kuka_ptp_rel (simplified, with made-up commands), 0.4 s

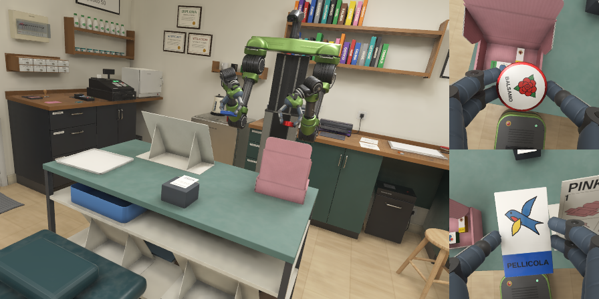R joints 10 13 138 52 -110 110, 525 -200 1199, 55 4 -83, -7 -99 -9, 53, tips 0 -34 145, 12 35 147, -12 36 146. L joints -6 16 137 41 -110 117, 524 111 1198, 50 -2 -87, 3 -100 4, 48, tips 0 31 146, 12 -34 146, -12 -34 146. Torso joints 712. Base. Camera 1940 251 1439, -91 -29 -29, -34 93 12

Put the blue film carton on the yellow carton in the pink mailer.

R: PTP_REL {A1 0.10, A2 0.01, A3 -0.09, A4 0.08, A5 0.02, A6 -0.07}
R: GRIP(37.7)
L: PTP_REL {A1 -0.10, A2 0.04, A3 -0.08, A4 -0.10, A5 0.03, A6 0.01}
L: GRIP(32.9)
SET_base({forward 2.3, left 77.1, turn_left -0.04})
